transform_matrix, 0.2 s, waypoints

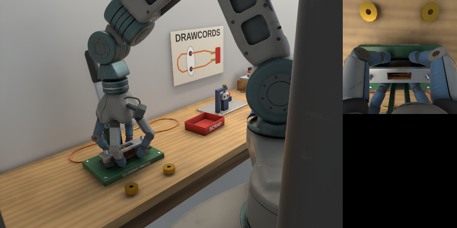R 451 124 888, 0 0 -100, 55 83 0, 56, tips 0 -38 157, 38 0 157, 0 37 157, -38 0 157. Camera -115 283 1197, 83 -44 -35, -49 -87 -7
matrix: -0.833 0.553 0.003 0.451 0.553 0.833 0.001 0.124 -0.002 0.003 -1.000 0.888; gripper: 0.056; thumb: 0.000 -0.038 0.157; index: 0.038 0.000 0.157; middle: 0.000 0.037 0.157; ring: -0.038 0.000 0.157

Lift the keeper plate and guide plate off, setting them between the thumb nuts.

matrix: -0.833 0.553 0.004 0.451 0.553 0.833 0.002 0.124 -0.002 0.004 -1.000 0.903; gripper: 0.041; thumb: 0.000 -0.027 0.153; index: 0.020 0.000 0.151; middle: 0.000 0.019 0.151; ring: -0.022 0.000 0.151
